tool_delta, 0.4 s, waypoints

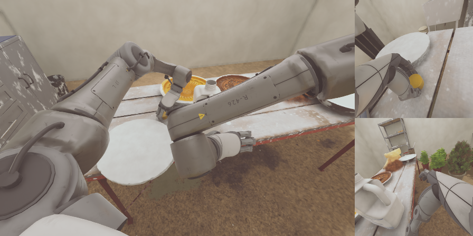R 138 385 337, -1 67 75, 100 0 1, 104, tips 6 -39 115, 25 142 111, 7 143 112, -12 143 108. L -77 538 625, -19 98 10, 47 0 88, 40, tips 14 -24 134, 26 -79 135, 7 -80 135, -11 -46 60. Camera 559, 0 67 74, 100 0 0

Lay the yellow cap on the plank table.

R501500500500500500500t500500500i500500500m500500500r500499501 L499500505500500500485t501472492i498514497m500514496r500501501
